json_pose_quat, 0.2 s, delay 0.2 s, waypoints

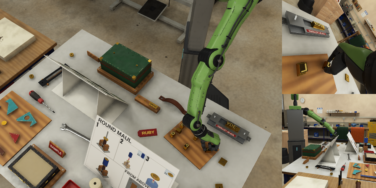R 3 -655 852, 4 -26 -97, 99 13 0, 10, tips 15 28 125, 15 62 126, 7 44 74, -10 40 66. Base. Camera -213 -1300 2150, -10 57 -81, 99 16 -1
{"arm": {"position": [0.003, -0.655, 0.852], "rotation": [0.100, 0.654, 0.745, -0.086], "gripper": 0.010, "thumb": [0.015, 0.028, 0.125], "index": [0.015, 0.062, 0.126], "middle": [0.007, 0.044, 0.074], "ring": [-0.010, 0.040, 0.066]}, "base": [0.000, 0.000, 0.000]}

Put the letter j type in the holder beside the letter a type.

{"arm": {"position": [0.003, -0.656, 0.871], "rotation": [0.098, 0.651, 0.749, -0.082], "gripper": 0.000, "thumb": [0.017, 0.041, 0.121], "index": [0.017, 0.050, 0.122], "middle": [0.007, 0.044, 0.069], "ring": [-0.010, 0.040, 0.060]}}
